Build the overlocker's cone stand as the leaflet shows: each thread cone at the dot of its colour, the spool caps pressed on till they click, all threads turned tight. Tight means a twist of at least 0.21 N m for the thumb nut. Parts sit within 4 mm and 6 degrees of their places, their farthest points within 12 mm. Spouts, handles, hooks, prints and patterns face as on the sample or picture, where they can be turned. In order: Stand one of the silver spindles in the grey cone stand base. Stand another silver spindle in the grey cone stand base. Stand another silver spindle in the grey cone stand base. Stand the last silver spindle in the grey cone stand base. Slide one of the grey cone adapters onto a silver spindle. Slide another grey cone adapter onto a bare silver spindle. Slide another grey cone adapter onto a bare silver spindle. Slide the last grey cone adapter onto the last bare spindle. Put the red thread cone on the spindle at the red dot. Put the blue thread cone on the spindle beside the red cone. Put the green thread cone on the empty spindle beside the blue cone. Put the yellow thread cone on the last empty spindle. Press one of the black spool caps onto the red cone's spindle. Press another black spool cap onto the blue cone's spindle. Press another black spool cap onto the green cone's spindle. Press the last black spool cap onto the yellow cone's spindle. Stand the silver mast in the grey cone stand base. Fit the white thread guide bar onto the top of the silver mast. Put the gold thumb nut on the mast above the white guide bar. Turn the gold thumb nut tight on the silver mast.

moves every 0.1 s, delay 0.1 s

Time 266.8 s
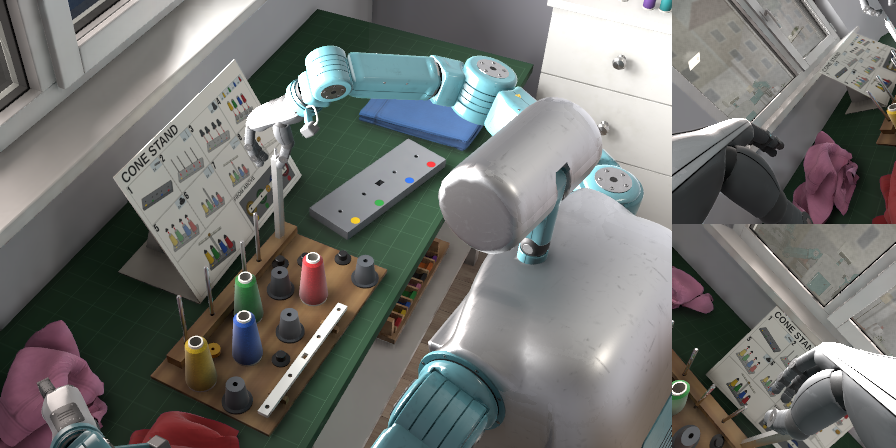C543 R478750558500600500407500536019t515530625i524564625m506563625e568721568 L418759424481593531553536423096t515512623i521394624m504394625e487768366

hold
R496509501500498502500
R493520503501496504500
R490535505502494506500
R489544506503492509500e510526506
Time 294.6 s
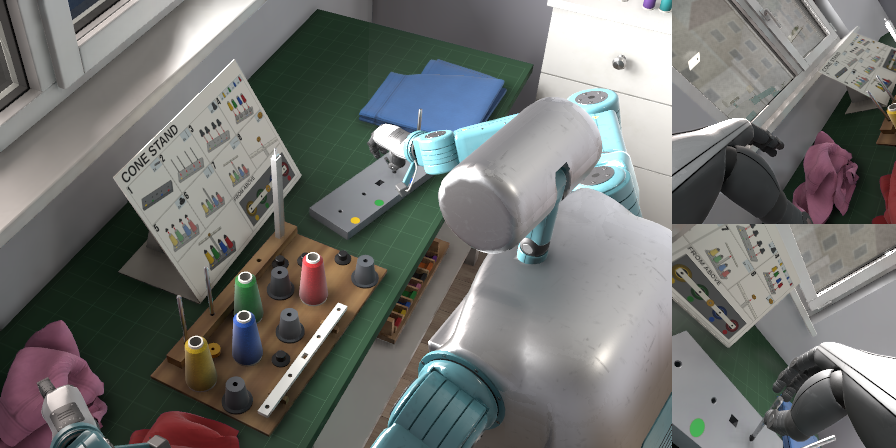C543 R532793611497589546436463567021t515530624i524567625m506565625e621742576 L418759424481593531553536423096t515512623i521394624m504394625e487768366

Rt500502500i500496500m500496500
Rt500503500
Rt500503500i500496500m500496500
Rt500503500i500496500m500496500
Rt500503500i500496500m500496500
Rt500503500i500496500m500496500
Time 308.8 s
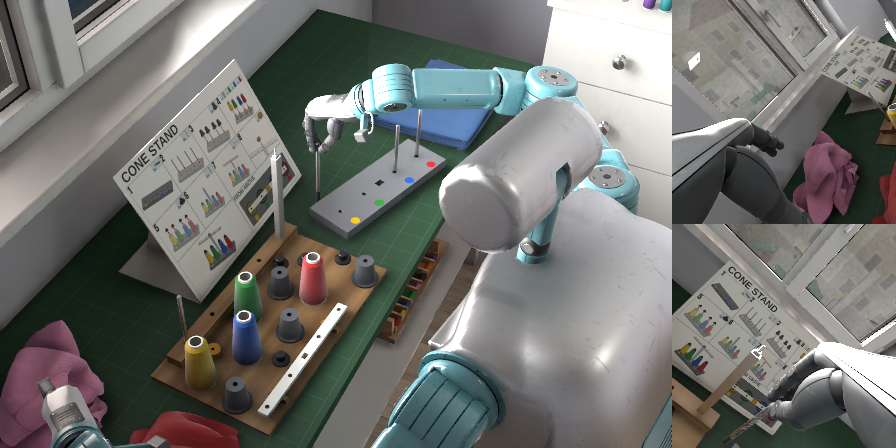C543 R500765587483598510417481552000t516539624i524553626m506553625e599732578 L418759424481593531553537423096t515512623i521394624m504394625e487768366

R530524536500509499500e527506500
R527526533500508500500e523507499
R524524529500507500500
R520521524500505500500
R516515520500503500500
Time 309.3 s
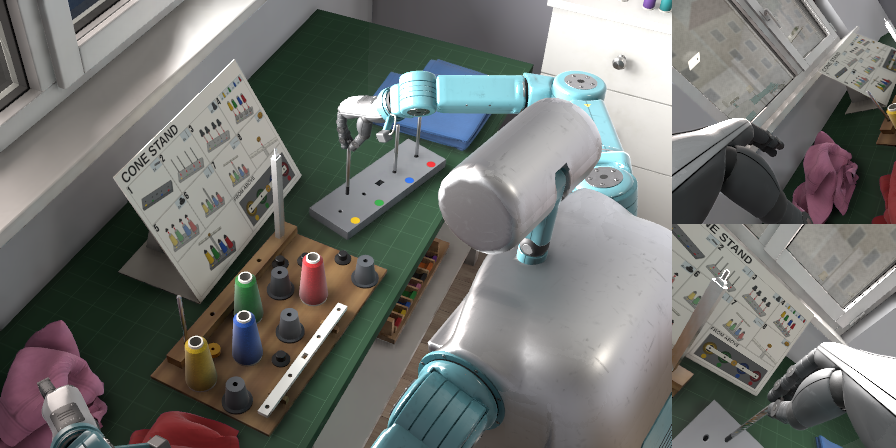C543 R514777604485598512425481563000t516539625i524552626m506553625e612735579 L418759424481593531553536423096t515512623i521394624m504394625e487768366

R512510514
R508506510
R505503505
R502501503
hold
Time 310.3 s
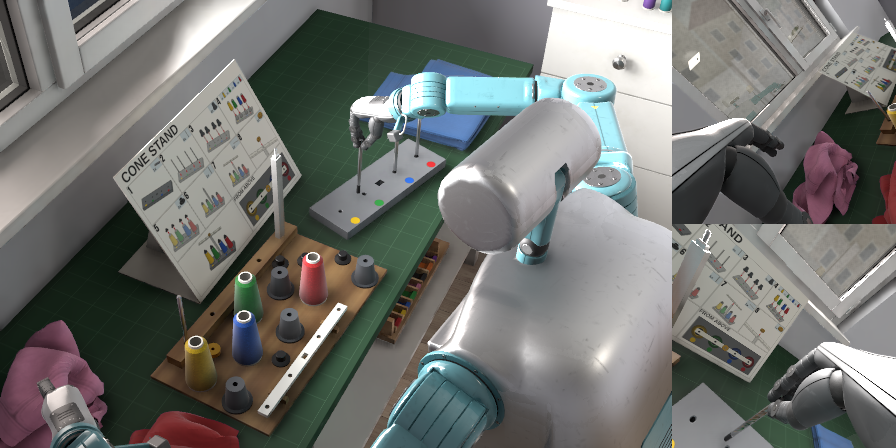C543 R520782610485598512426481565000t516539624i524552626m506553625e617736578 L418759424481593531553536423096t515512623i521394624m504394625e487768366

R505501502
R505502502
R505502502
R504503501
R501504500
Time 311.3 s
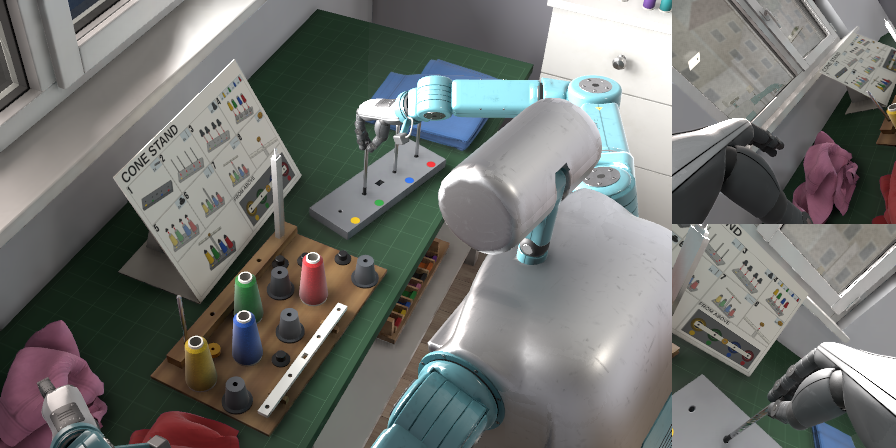C543 R522784612485598512426481565000t516539624i524552626m506553625e620736578 L418758424481593531553537423096t515512623i521394624m504394625e487768366

R499520503t499498500i500503500m500503500
R500527502i500503500
R500533500i500502500m500501500
R500531500i500501500
R500524499
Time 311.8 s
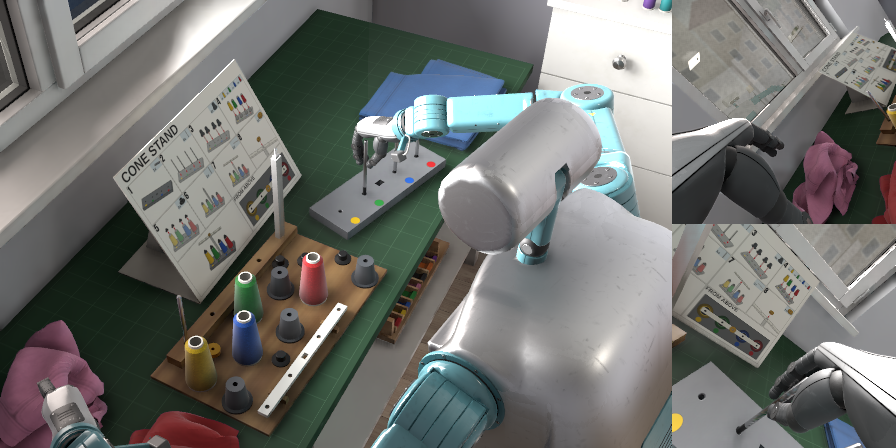C543 R522797612486598512426481565004t515538624i524556625m506556625e618740577 L418759424481593531553536423096t515512623i521394624m504394625e487768366

R501518499i500499500
R501514499e499503499
R501510499e499500500
Rm500499500
hold
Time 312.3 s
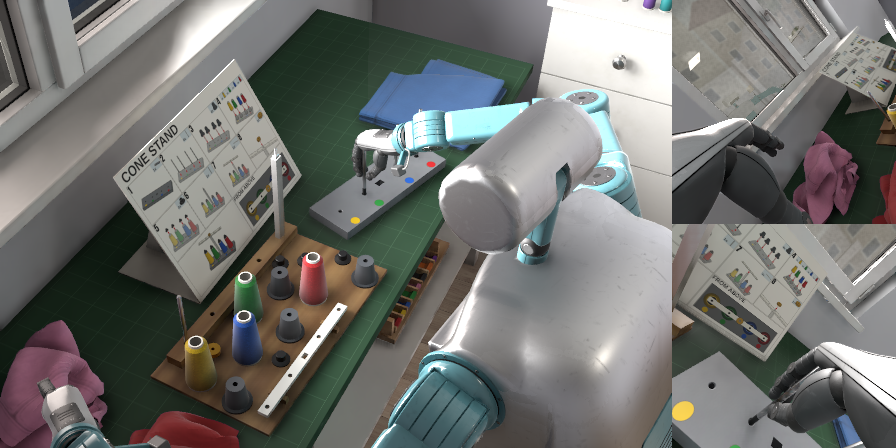C543 R522803612485598513426480564004t515538624i524556626m506557625e617743577 L418759424481593531553537423096t515512623i521394624m504394625e487768366

hold
R502512499m500498500
R503519499t500497500i500503499m500501499
R503523499t500492500i500509499m500507499
R503523499i500510499m500508499 L500500501
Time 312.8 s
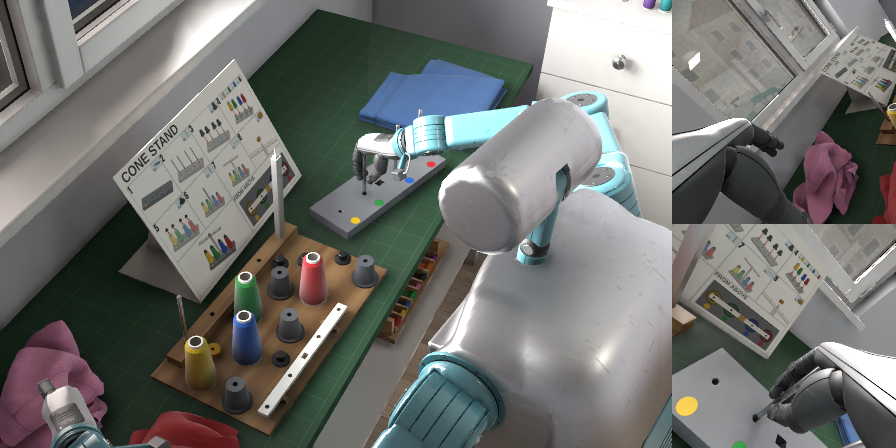C543 R522807612485598513426480564006t515536624i524557625m506558625e617744577 L418759424481593531553537423096t515512623i521394624m504394625e487768366

R504520498i499509500m500507500
Ri499506500m500502500
hold
Ri500501500m500499500
Ri500499501
R504520500i500498501
R504521499i501497501
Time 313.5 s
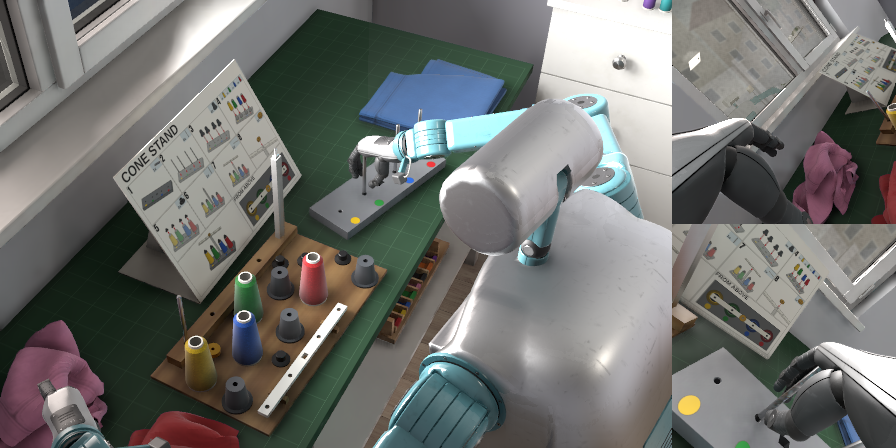C543 R522807612483598514426478564022t515530624i523568625m506564625e617745576 L418759424481593531553537423096t515512623i521394624m504394625e487768366

R504522499i501497500
Ri501497500
hold
Ri500498500
hold
R505520499
R505511499
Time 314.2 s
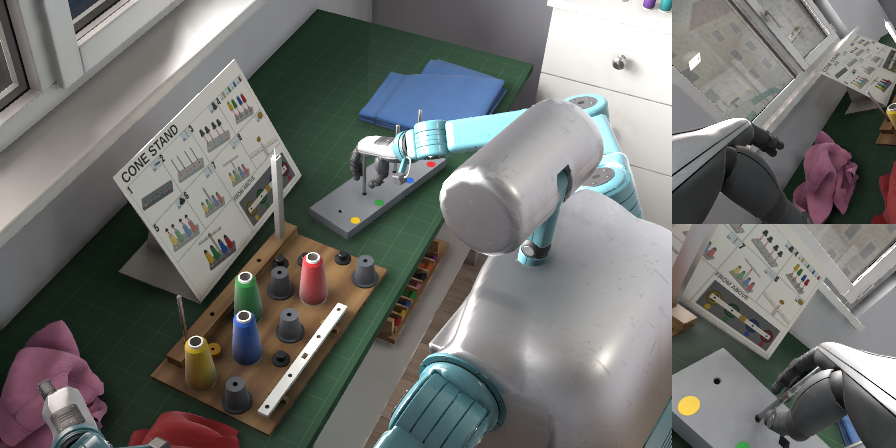C543 R522807612483597514427478564019t515530624i524563626m506564625e617745576 L419759424481593531553537423096t515512623i521394624m504394625e487768366

R504499499i499500500
R503479500
R501458501
R500445500
R500448499e505479502
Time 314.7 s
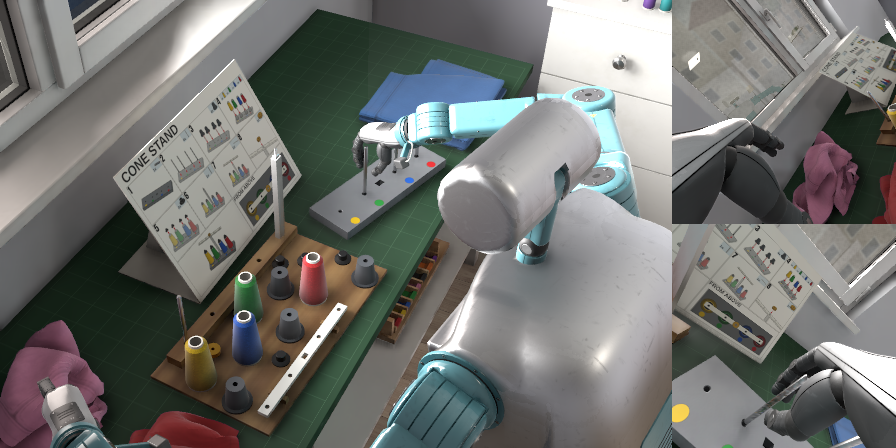C543 R523796612485598513426481565019t515530624i523563626m506564625e619741577 L418758424481593531553537423096t515512623i521394624m504394625e487768366

R498459496i501501500
R496472490
R489483476500498500500
R482488464500495500500
R476491455500492500500
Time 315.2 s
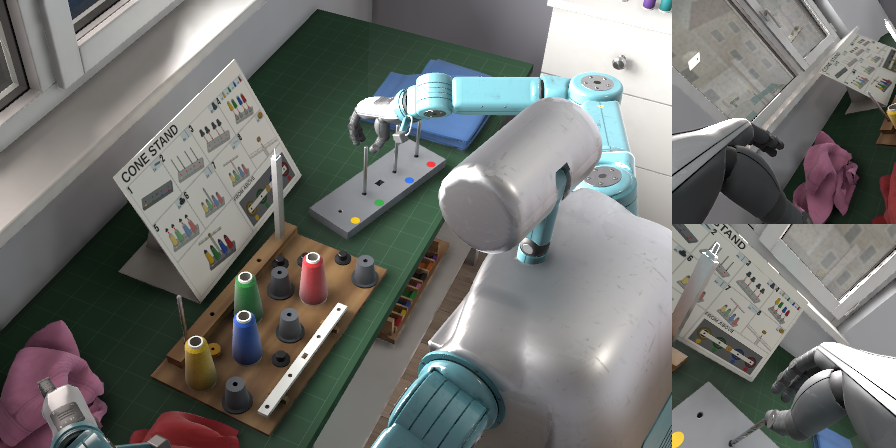C543 R520779605485598512425481563019t515530624i524564626m506564625e620735578 L418758424481593531553536423096t515512623i521394624m504394625e487768366

R474493453500491500500
R472495452500491500500e475501502
R471496452500491500500e471501501
R469497452500490500500e468502500
R469498453500490500500
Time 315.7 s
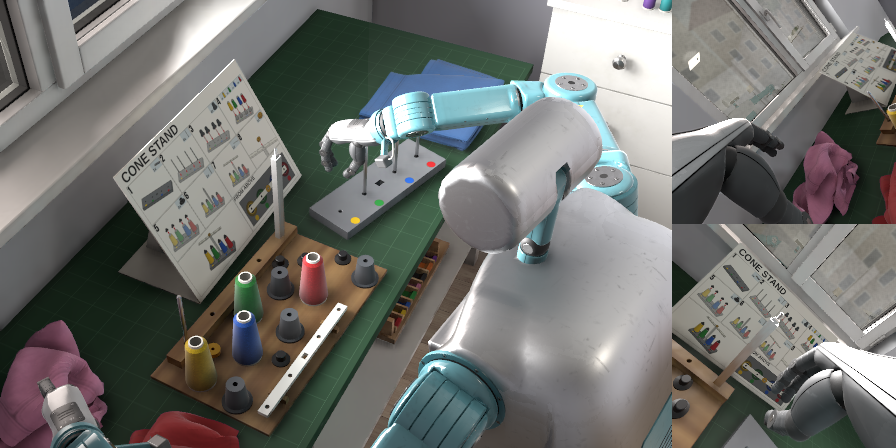C543 R506776580483598510416480551019t515530624i524564626m506564625e609736579 L418758424481593531553536423096t515512623i521394624m504394625e487768366

R468499455499491500500
R467499455499491500500
R466500456500490500500
R465501456500490500500e459501489
R464502458500491500500e459500487
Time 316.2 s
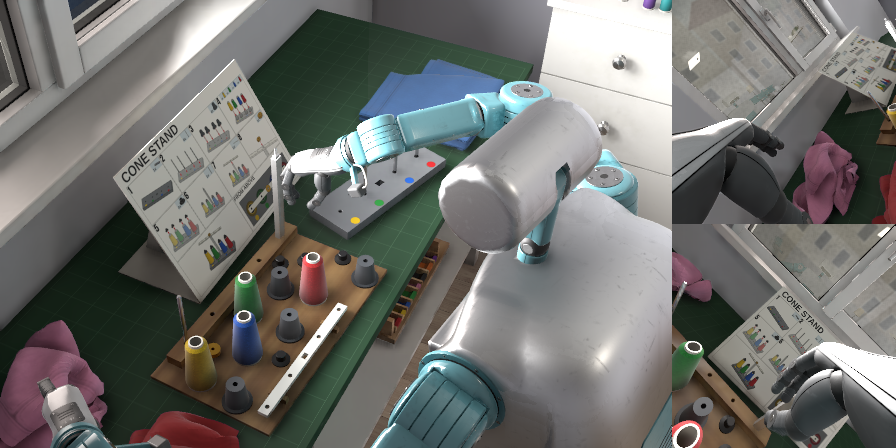C543 R489775557482598507408481535019t515530624i524564626m506564625e589738576 L418758424481593531553536423096t515512623i521394624m504394625e487768366

R463501458500491501500e459501484
R462502459500490501500e460503481
R461502459500490500500e460502478
R461503460500491500500e461501475
R460504461500491501500e462501472
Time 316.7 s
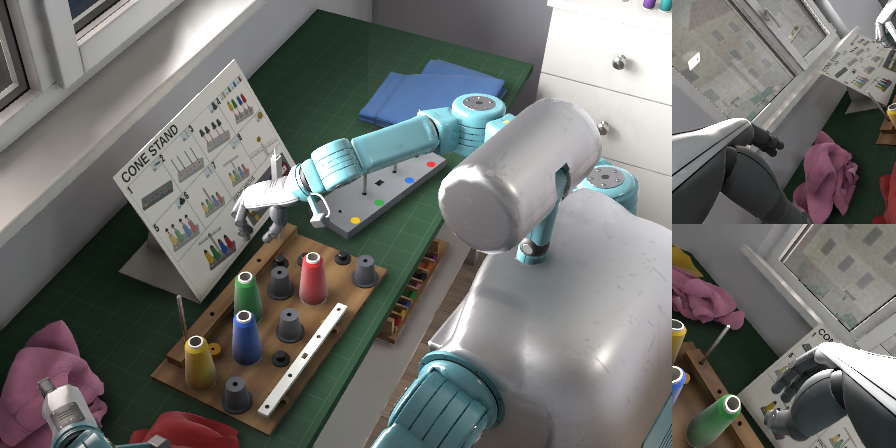C543 R469776535482598504404481519019t515530624i524564626m506564625e568739567 L418758424481593531553536423096t515512623i521394624m504394625e487768366

R459504463500491501500e464500469
R459505464500491500500
R458504465500492500500
R460505466500493501500
R469503473
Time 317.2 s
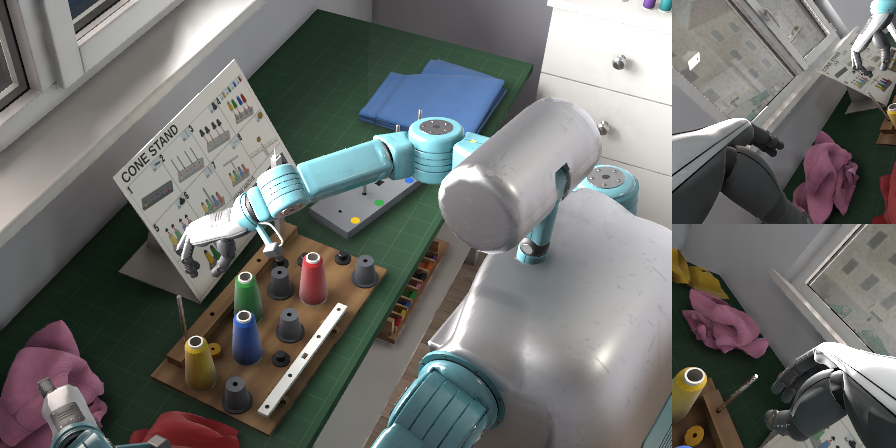C543 R448778516482598501402482504019t515530624i524564626m506564625e548738550 L418759424481593531553536423096t515512623i521394624m504394625e487768366

R480502482e483494475
R490501491e492493488
hold
hold
R500500501
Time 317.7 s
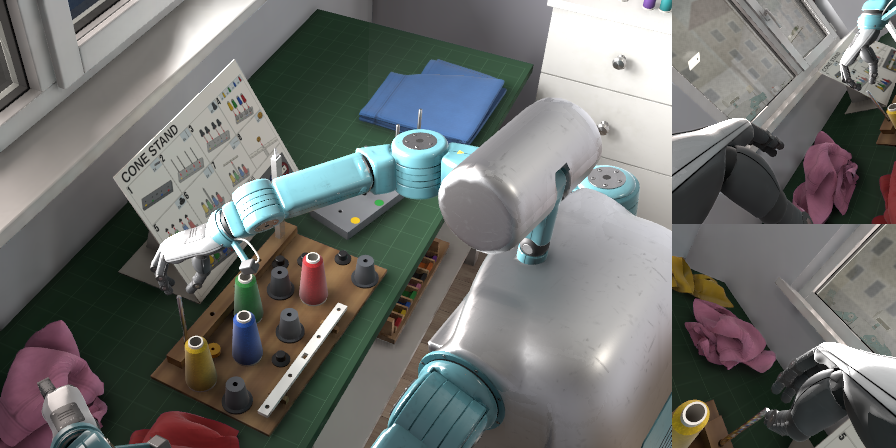C543 R441779509481598501402481502019t515530624i524564626m506564625e541737538 L418759424481593531553536423096t515512623i521394624m504394625e487768366

R500500501500499500500
hold
R500500500
hold
R499505500
R498514501
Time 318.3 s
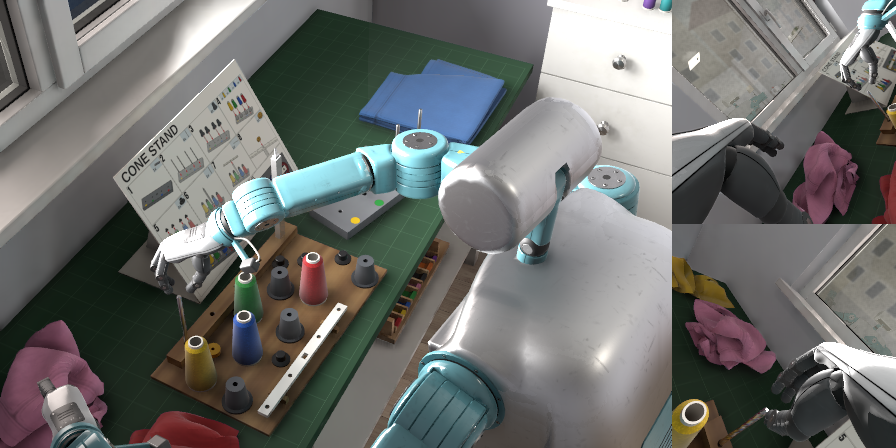C543 R441779509481598500402481502019t515530624i524564626m506564625e541737539 L418759424481593531553536423096t515512623i521394624m504394625e487768366

R499520501t500504500i500494500m500496500
R499520501
R500515500t500504500i500494499m500496500
Rt500504500i500494499m500496500
Rt500504500i500495500m500496500
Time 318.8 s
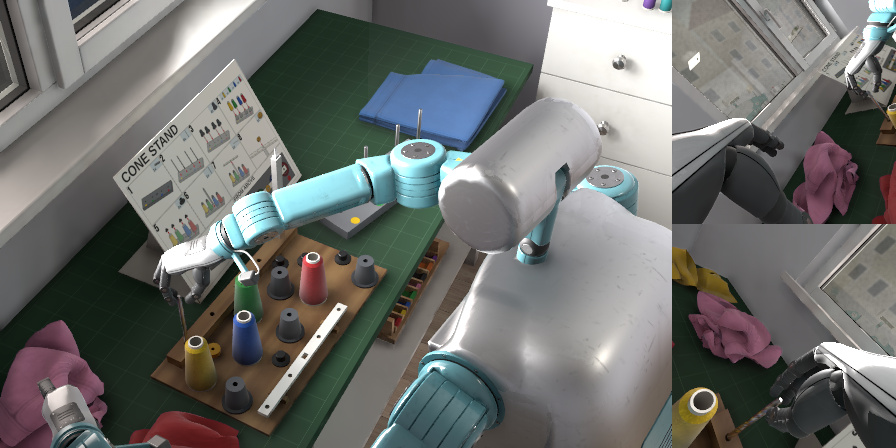C543 R440787510481598500402481502011t515533624i524558625m506560625e541741537 L418759424481593531553536423096t515512623i521394624m504394625e487768366

Rt500504500m500496500
Rt500504500i499496500m500496500
Rt500504500i499496500m500496500
Rt500502500m500495500
Rt500502499i500499499m500499499
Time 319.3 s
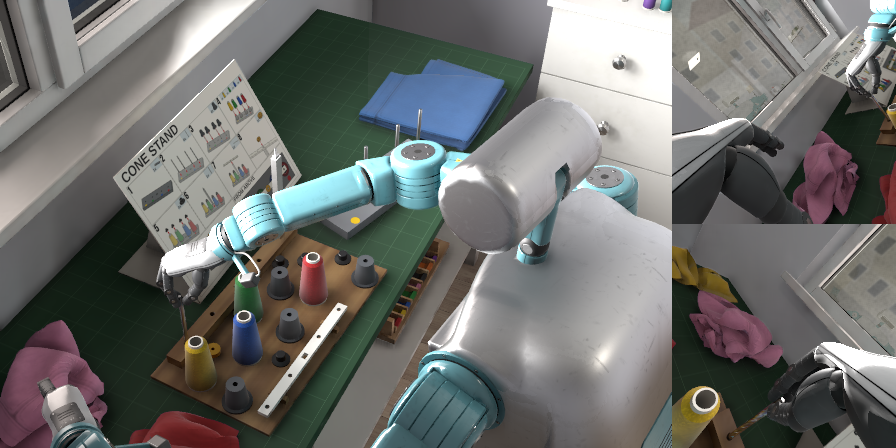C543 R440787510481598500402481502001t515538625i524553626m506555625e541741537 L418759424481593531553536423096t515512623i521394624m504394625e487768366

Rt500504498i500499499
Rt500506498i500497499m500498499
hold
hold
hold
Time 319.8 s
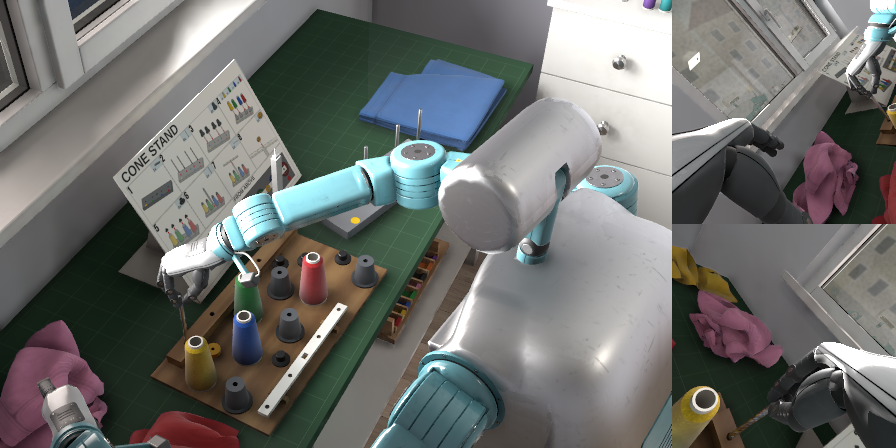C543 R440788510481598500402481502000t515539624i524551625m506554625e541741537 L418759424481593531553536423096t515512623i521394624m504394625e487768366

R500498500
R500493500
R500485500
R500481500
R500480500
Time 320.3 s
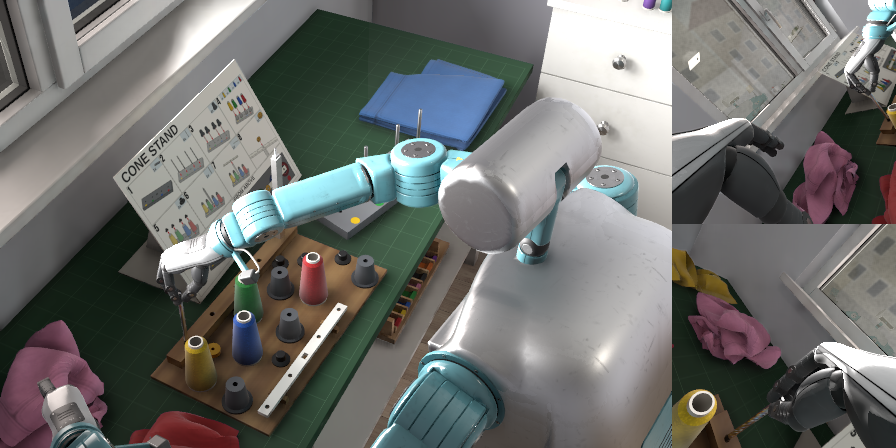C543 R440785510480598500402480502000t515539624i524550625m506554626e541740538 L418759424481593531553536423096t515512623i521394624m504394625e487768366

R500484500
hold
hold
hold
R502490503
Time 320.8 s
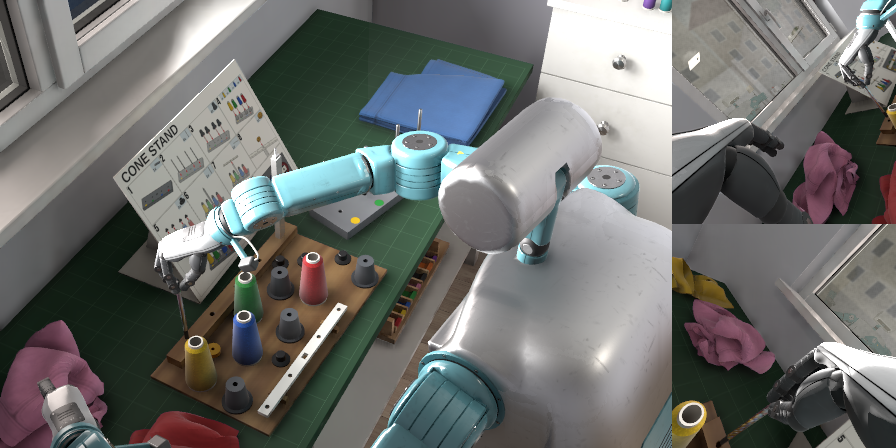C543 R440779510481598500402481502000t515539624i524550625m506554626e540737538 L418759424481593531553536423096t515512623i521394624m504394625e487768366

R505479507500501500500e504486510
R512468516500504500500
R520465524500506500500
R525466532500507500500
R528471537500507499500
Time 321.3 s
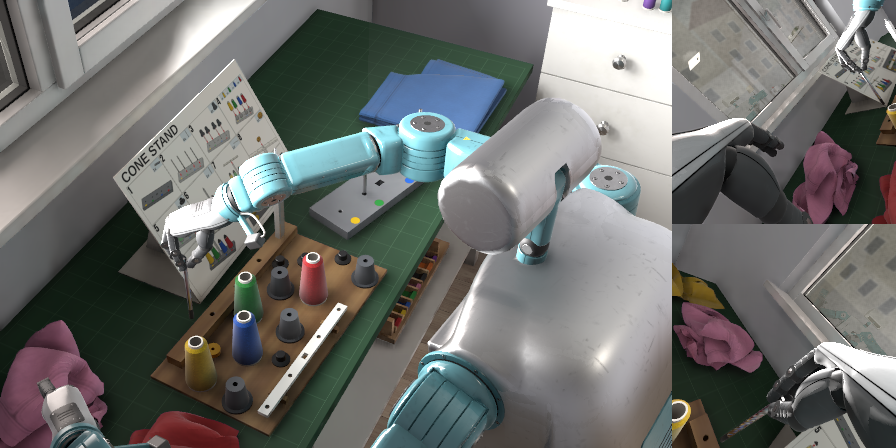C543 R445767516480598501402480506000t515539624i524550625m506554626e544731545 L418759424481593531553537423096t515512623i521394624m504394625e487768366

R531477540499507499500
R532483541499507500500e531490532
R533488543500508500500
R534492543500508499500
R534497543500508499500
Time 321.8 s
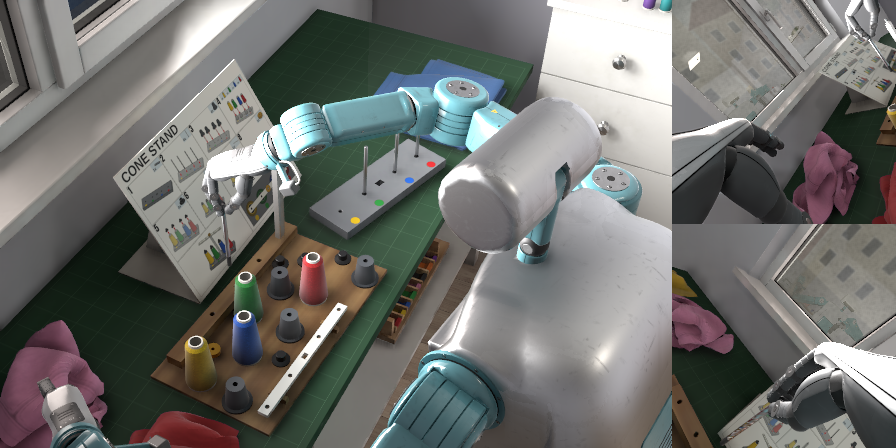C543 R461756536480598503404480519000t515539624i524550625m506554626e559726562 L418758424481593531553537423096t515512623i521394624m504394625e487768366

R534502543500507499500
R534506544500507500500e538503521
R533510543500507500500
R532514542500508500500
R532517541500508499500
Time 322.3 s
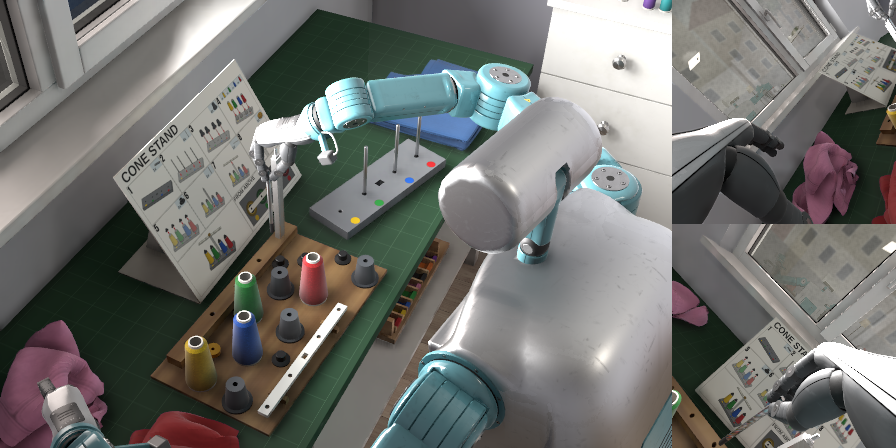C543 R478758559481598506407480532000t515539624i524550625m506554626e578727573 L418759424481593531553537423096t515512623i521394624m504394625e487768366

R531521541500507499500
R530524540500507499500e535508508
R529526537500507500500e533506506
R527526535500507500500
R524526531500507500500
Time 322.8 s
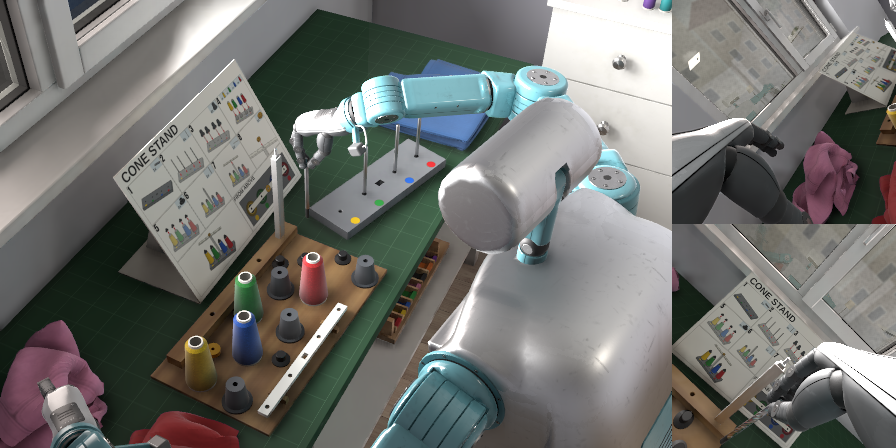C543 R494769579483598508412481544000t515540624i524550625m506554626e596732578 L418759424481593531553536423096t515512623i521394624m504394625e487768366

R522524528500506500500
R518519523
R514514519501501500500
R510509513
R507506509
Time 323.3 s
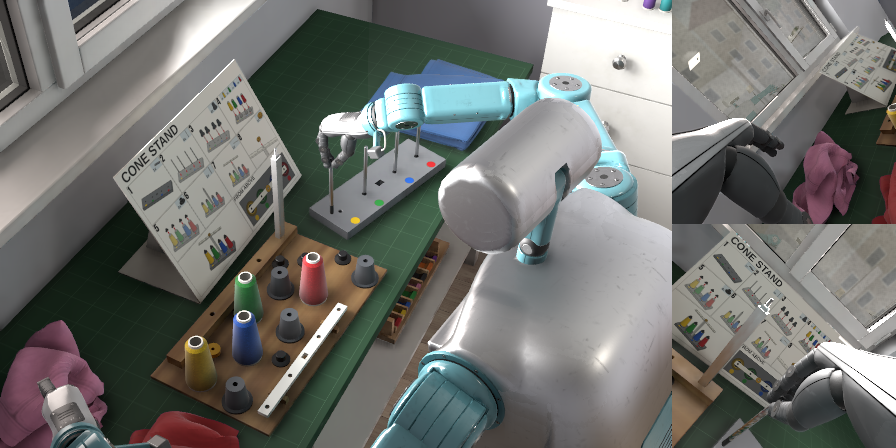C543 R505780593483598510416480550000t515540624i524550625m506554626e607736579 L418758424481593531553536423096t515512623i521394624m504394625e487768366

R504503505
R502501503
hold
hold
hold
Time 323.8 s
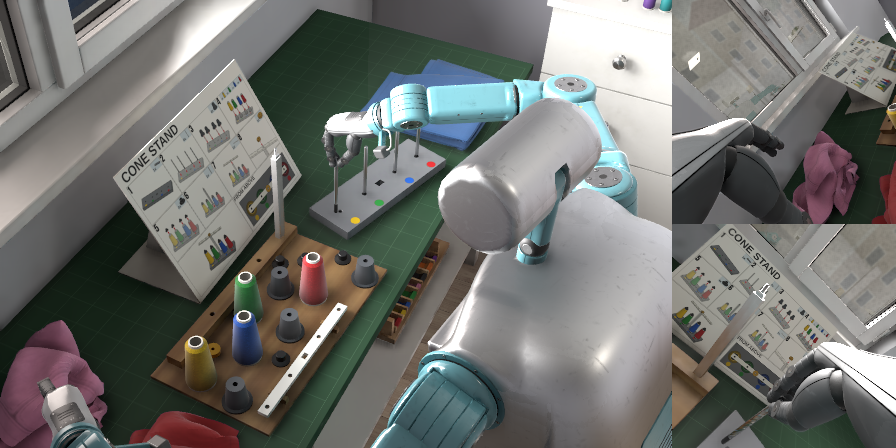C543 R507781596483598510416480550000t515540624i524550625m506554626e609736579 L418759424481593531553536423096t515512623i521394624m504394625e487768366

R502500502
R503501504
R504502505
R504502505
R504501505
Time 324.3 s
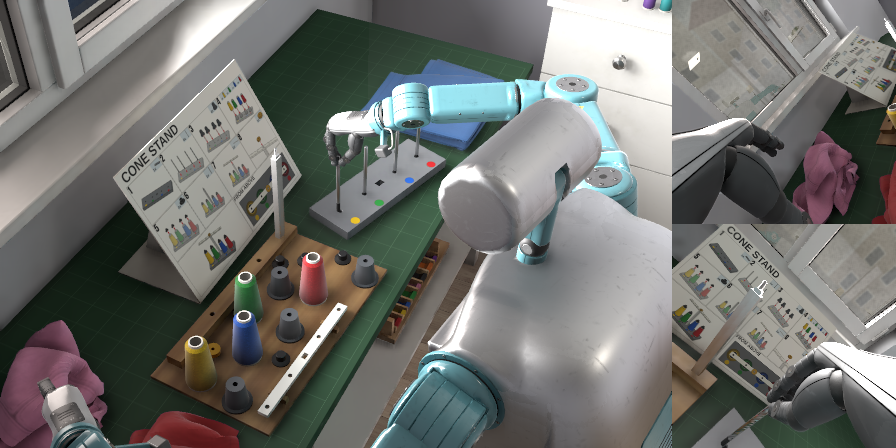C543 R508782597483598510416480550000t515540624i524550625m506554626e610736579 L418759424481593531553536423096t515512623i521394624m504394625e487768366

R503501504
R502503503
R501504501
R500504500
R500505499
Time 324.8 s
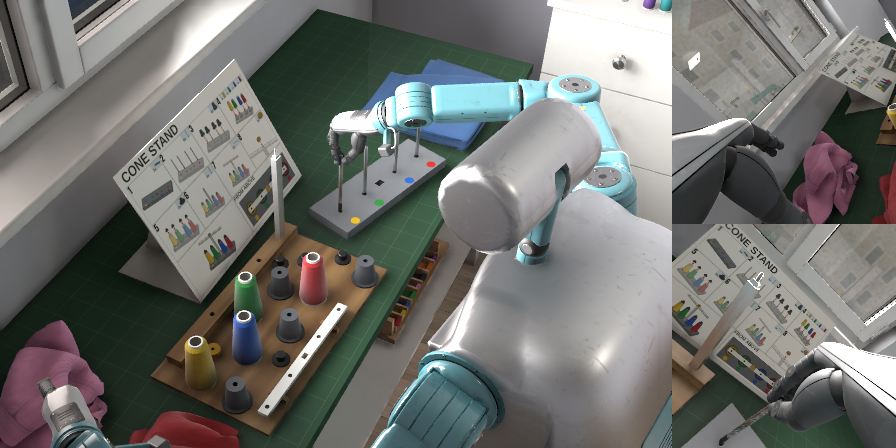C543 R509783599483598510416480550000t515540624i524550625m506554626e611737578 L418759424481593531553536423096t515512623i521394624m504394625e487768366

R500506500t500503500i499500500m500499499
R500508500t501500500i499503500m500501499
R500515500t500498500i500505500m500502500
R499523500i500505500
R499530500t500498500i500504500
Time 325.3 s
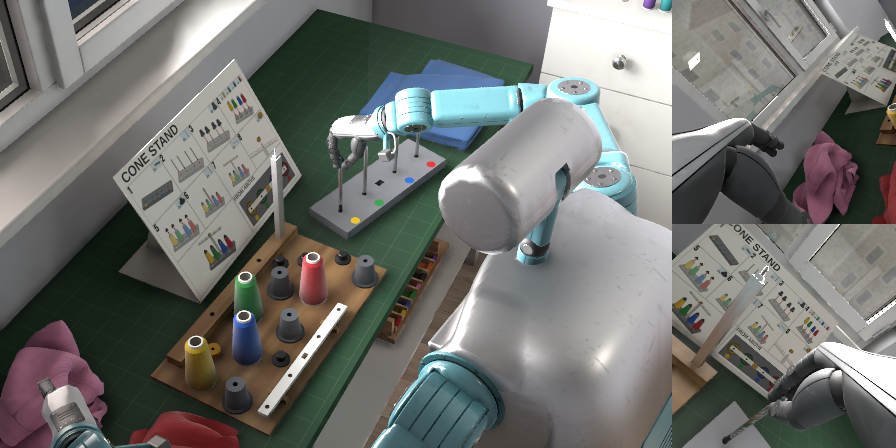C543 R509787599483598510416480550000t515539624i524553625m506555625e611738578 L418759424481593531553536423096t515512623i521394624m504394625e487768366

R500533500e496510498
R501529500i500501500
R501523500i500499500
R501518499
R501515499
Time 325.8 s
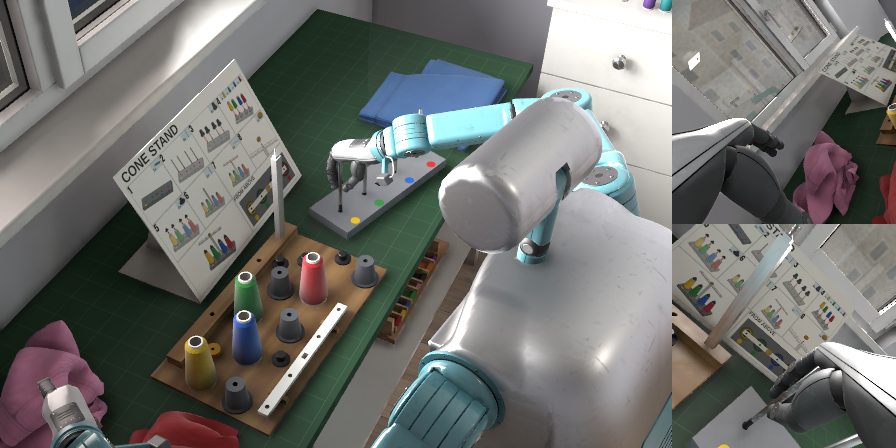C543 R509801599483598510416480550004t515537624i524557625m506556625e609743577 L418759424481593531553536423096t515512623i521394624m504394625e487768366

R501510499
hold
hold
R502513500
R503520499t500497500i500503500m500503499
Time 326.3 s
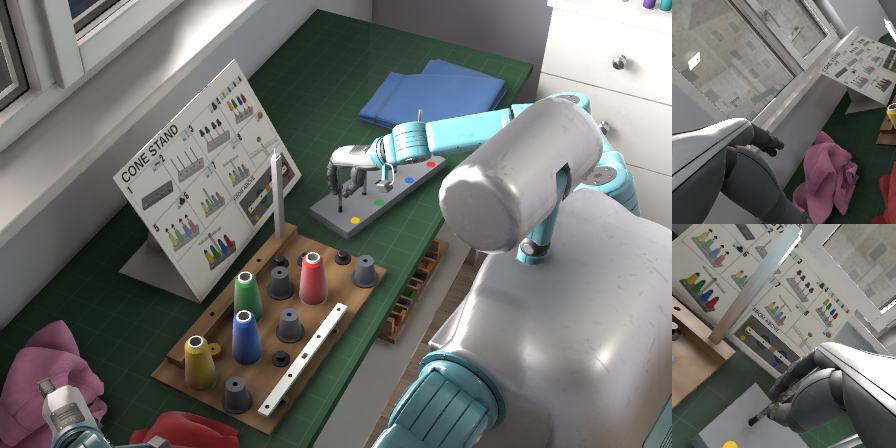C543 R509804599482598511416479550004t515537624i524556625m506556626e609745577 L418759424481593531553536423096t515512623i521394624m504394625e487768366

R504524499t500492500i500509500m500508499
R504523499t500493500i500510499m500509499
R505522499i500508499m500506500
Ri500505500m500501501
hold
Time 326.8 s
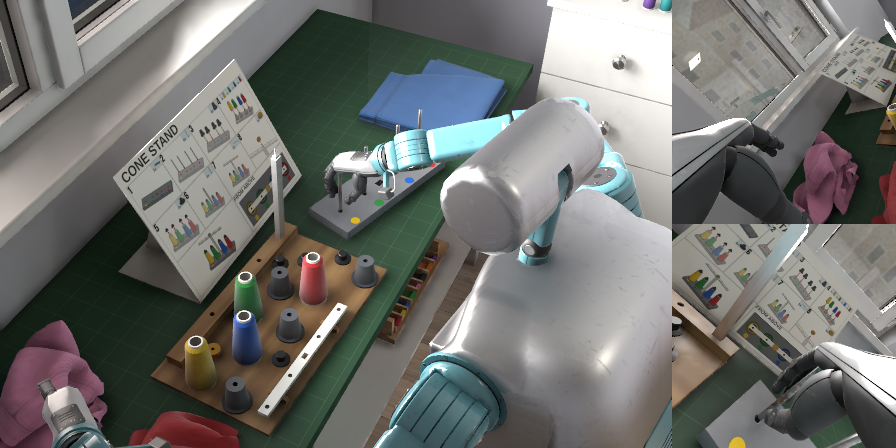C543 R509807598480597511416477550020t515530624i524565625m506565625e609747576 L419758424481593531553537423096t515512623i521394624m504394625e487768366

R505521500498501496500
Ri500499500
hold
R504515501i500498500
R504505501i500498501
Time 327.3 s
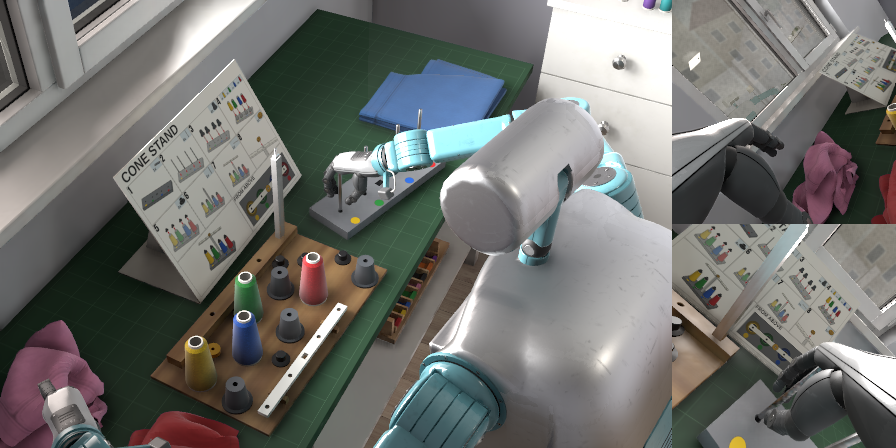C543 R509807598481597511416478550021t515530624i524567625m506564625e609747576 L419759424481593531553537423096t515512623i521394624m504394625e487768366

R504487501i500497501
R503465500e506481504
R500446500e506475505
R500441499e506475504
R501449497t500494500i500506499m500505500e503479503
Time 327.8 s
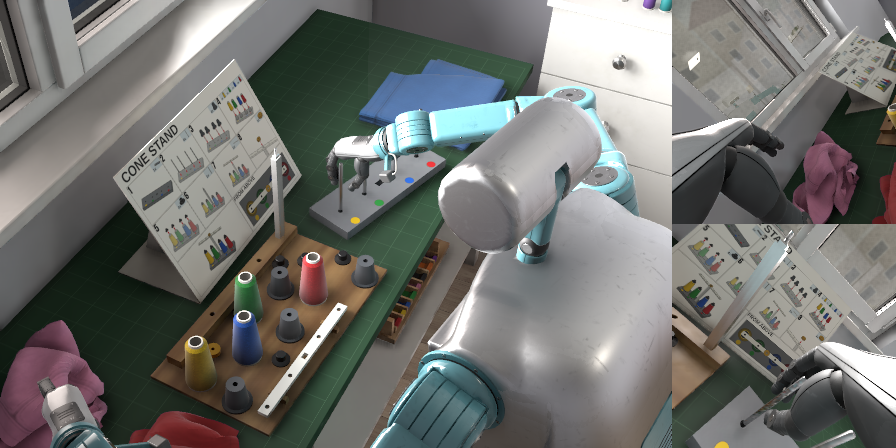C543 R511795598483598510416481551019t515530624i524564626m506564625e611740578 L418758424481593531553537423096t515512623i521394624m504394625e487768366

R502461493499499499500t500489500i500511499m500511500e504486501
R504479484499498498500i500511500e503493500
R506497473498496497500t500493500e503497500
R508514464498495496500t500497500
R509525458497495494500
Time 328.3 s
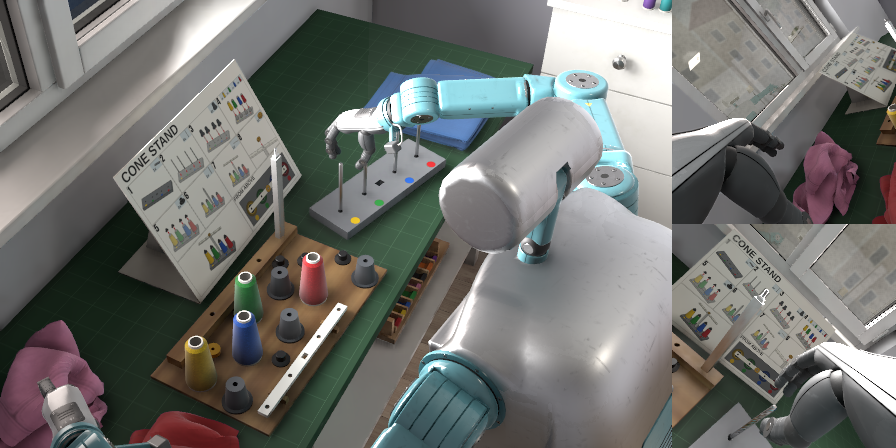C543 R512779592486599508414483549040t515520624i524575626m506574626e613734578 L418758424481593531553536423096t515512623i521394624m504394625e487768366

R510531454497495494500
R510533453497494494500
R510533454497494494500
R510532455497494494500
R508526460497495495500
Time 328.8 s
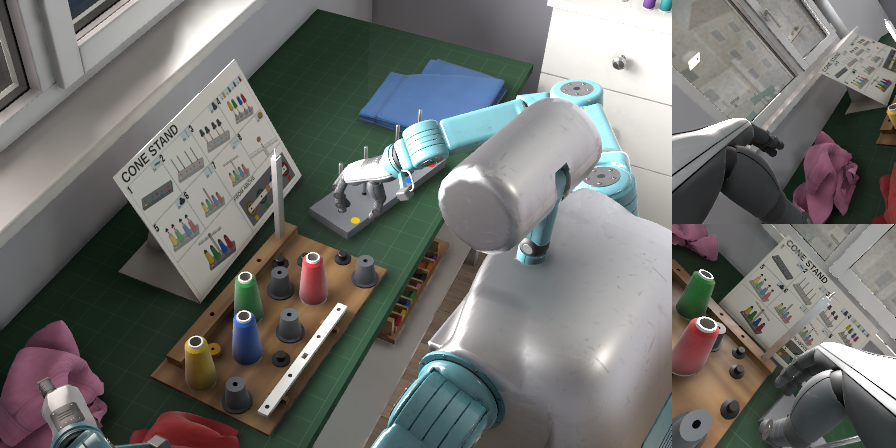C543 R518794569495600503409494541042t515518624i524575626m506575626e613739578 L418758424481593531553536423096t515512623i521394624m504394625e487768366

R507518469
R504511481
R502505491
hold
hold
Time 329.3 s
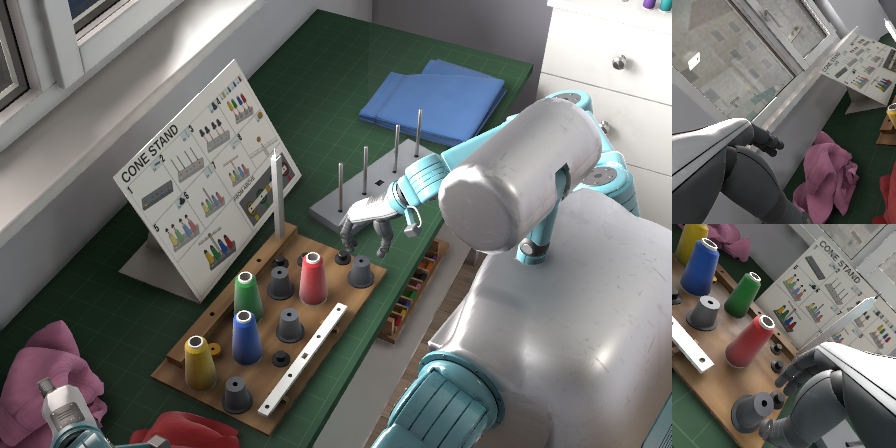C543 R521802555499600500407499537042t515518624i524575626m506575626e610744577 L418758424481593531553536423096t515512623i521394624m504394625e487768366

hold
R494497501500498500500e494495501
R487495500500496500500
R480498499500495500500
R477502499500495500500
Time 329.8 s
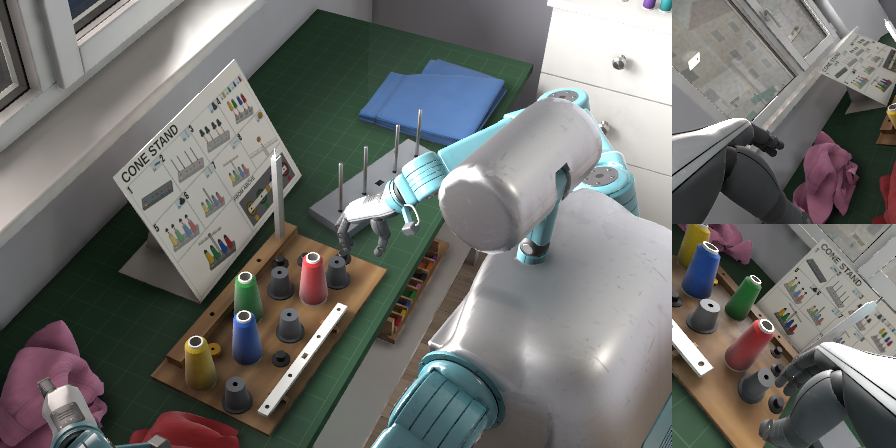C543 R518801555499600500406499534042t515518624i524575626m506575626e608743578 L418758424481593531553536423096t515512623i521394624m504394625e487768366

R479504499500496500500
R484503499500497500500
hold
R497500500
hold
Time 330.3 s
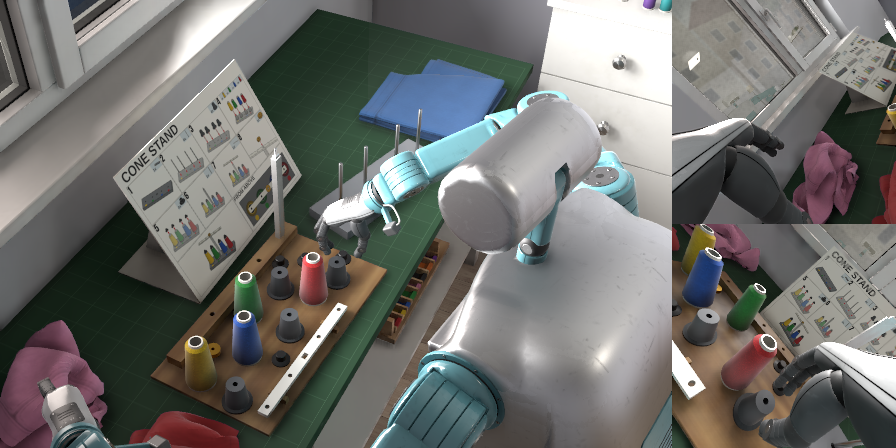C543 R510802554500600500404500528042t515518624i524575626m506575626e600744577 L418759424481593531553536423096t515512623i521394624m504394625e487768366

hold
hold
R496501500
R492501499
R493500499
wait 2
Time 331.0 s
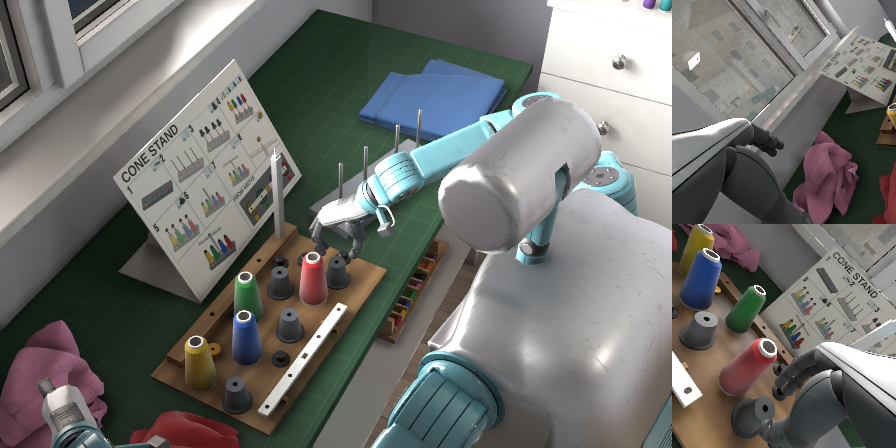C543 R507802554500600500404500528042t515518624i524575626m506575626e598744577 L418759424481593531553536423096t515512623i521394624m504394625e487768366

R500500500
hold
R499504500
R499509500
R500515500
R500519500
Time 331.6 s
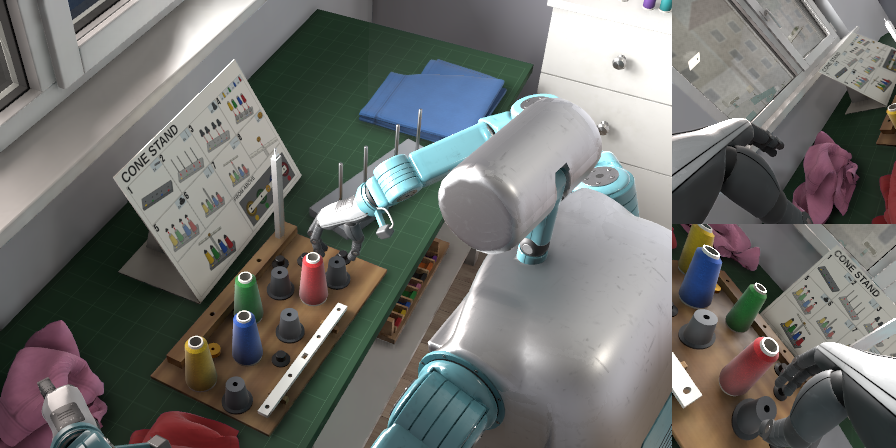C543 R507804554500600500404500528042t515518624i524575626m506575626e597745576 L418759424481593531553536423096t515512623i521394624m504394625e487768366

R500518500t500506500i500494500m500495500
R500514500
R500509500i500494500m500495500
R500505500t500504500i500494500m500494500
Rt500504500i500494500m500495500
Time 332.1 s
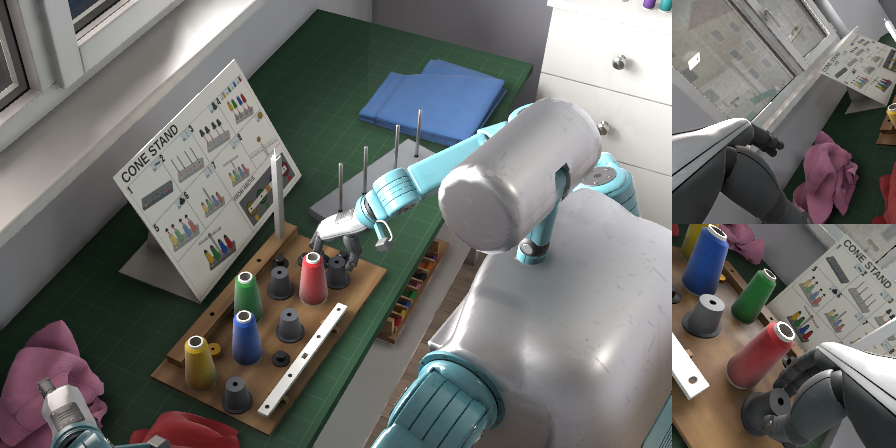C543 R507812554500600500404500528031t515524624i524569626m506570626e597749575 L418759424481593531553536423096t515512623i521394624m504394625e487768366

Rt500499500i500499500m500494500
R500500500t500504499i499497499m500498499
R500499500t501512497i499494498m500496498
R500493500t502520495i499491498m500494497
R500485500i499491498m500493497
